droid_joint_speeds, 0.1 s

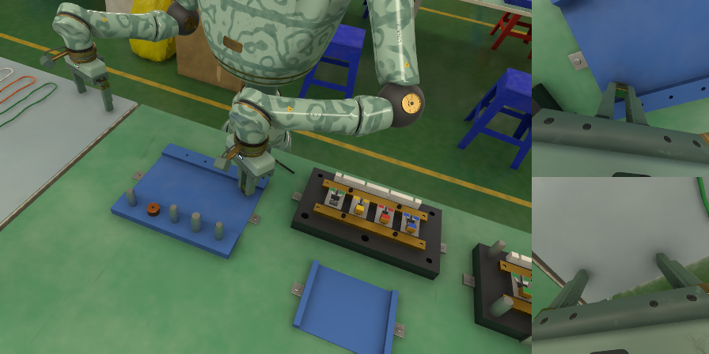R joints 6 -2 14 102 130 131 118, 359 -310 13, 0 0 -100, 0 -100 0, 110. L joints 20 38 -46 109 75 -112 68, 343 218 28, 0 0 -100, -27 -96 0, 17. Torso joints 431. Base. Camera 794 529 644, -59 -35 -73, -60 80 11

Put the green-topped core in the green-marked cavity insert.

[0.00, 0.00, 0.00, 0.01, 0.00, 0.00, 0.00, 0.00, 0.10, 0.13, 0.01, 0.30, 0.32, -0.31, 0.31, 1.00, 0.000, 0.000, 0.000, 0.00]
